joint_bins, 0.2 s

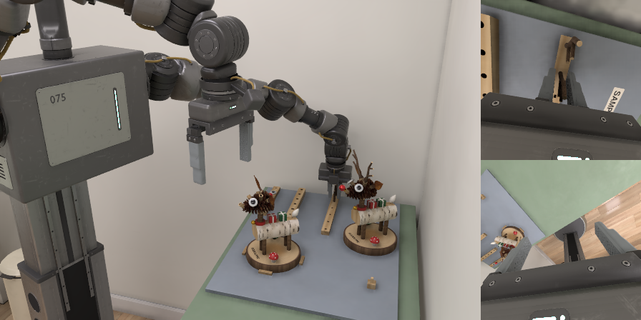R joints 142 -10 -137 83 -35 57 -170, 527 4 1353, 0 0 -100, 0 -100 0, 110. L joints 57 64 -106 30 -50 17 0, 330 820 907, -7 20 -98, 94 35 0, 20. Torso joints 920. Base. Camera 1010 -536 1662, -59 71 -38, 78 63 -2

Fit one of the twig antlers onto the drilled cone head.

128 128 128 128 128 128 128 255 128 128 128 128 128 128 128 34 128 128 128 128
